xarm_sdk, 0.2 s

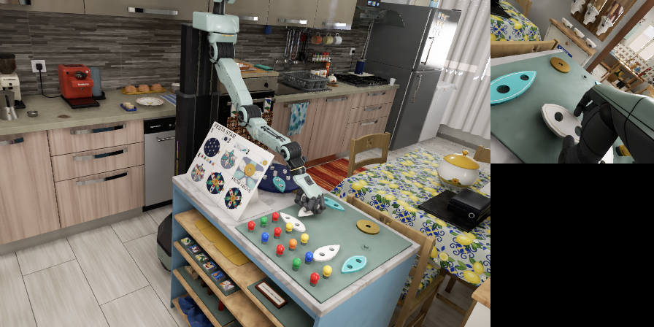R 868 -64 28, 0 0 -100, 100 10 0, 28, tips 21 24 131, 22 88 132, 8 52 84, -13 49 74. Base. Camera 1628 -1123 812, -68 60 -43, 62 78 11
arm.set_servo_cartesian([868.0, -64.5, 28.2, -180.0, -0.2, 95.5])
arm.set_gripper_position(204)
arm.move_thumb(21.3, 23.7, 130.7)
arm.move_index(21.8, 88.3, 131.6)
arm.move_middle(7.8, 52.4, 83.6)
arm.move_ring(-13.5, 49.4, 74.4)
base.move(0.0, 0.0, 0.0)

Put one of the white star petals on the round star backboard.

arm.set_servo_cartesian([868.0, -64.5, 31.1, -179.9, -0.2, 95.5])
arm.set_gripper_position(93)
arm.move_thumb(21.4, 27.2, 129.8)
arm.move_index(21.8, 84.8, 130.1)
arm.move_middle(7.8, 52.4, 81.7)
arm.move_ring(-13.5, 50.2, 72.9)
base.move(-0.1, 0.0, 0.0)
